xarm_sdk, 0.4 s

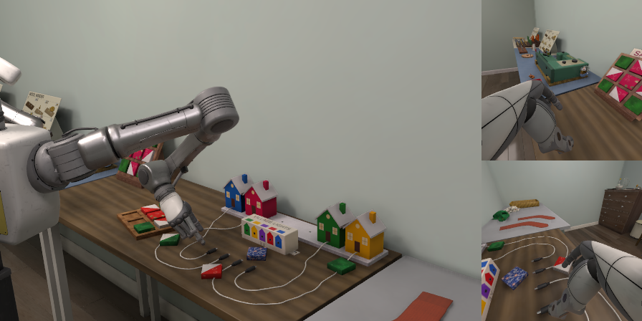R 350 -434 82, 33 -49 -81, -85 -52 -3, 51, tips 11 5 134, 16 97 136, 7 47 80, -11 44 71. L 535 284 141, 51 -35 -79, -53 -85 3, 38, tips 13 -14 134, 16 -88 135, 7 -47 80, -11 -43 71. Base. Camera -885 -1223 745, 85 44 -29, 45 -89 -5
right.set_servo_cartesian([350.3, -434.3, 82.1, -177.8, -35.8, -59.7])
right.set_gripper_position(419)
right.move_thumb(11.1, 4.8, 133.9)
right.move_index(16.3, 97.0, 135.7)
right.move_middle(7.0, 47.3, 79.9)
right.move_ring(-10.7, 43.8, 71.4)
left.set_servo_cartesian([534.8, 283.7, 140.7, 177.6, -37.8, -30.6])
left.set_gripper_position(310)
left.move_thumb(12.6, -13.7, 133.7)
left.move_index(16.4, -88.1, 135.4)
left.move_middle(7.1, -47.3, 80.1)
left.move_ring(-10.7, -43.2, 71.0)
base.move(0.0, 0.0, 0.0)

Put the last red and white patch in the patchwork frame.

right.set_servo_cartesian([290.5, -491.8, 63.1, -177.9, -35.6, -66.2])
right.set_gripper_position(421)
right.move_thumb(11.4, 4.6, 133.9)
right.move_index(16.3, 97.2, 135.7)
right.move_middle(7.0, 47.3, 80.0)
right.move_ring(-10.7, 43.9, 70.6)
left.set_servo_cartesian([534.7, 283.3, 140.9, 177.5, -37.8, -30.5])
left.move_thumb(13.1, -13.7, 133.7)
left.move_index(16.5, -87.5, 135.4)
left.move_middle(7.1, -47.3, 80.2)
left.move_ring(-10.8, -43.7, 70.5)
base.move(0.0, -0.1, 0.0)
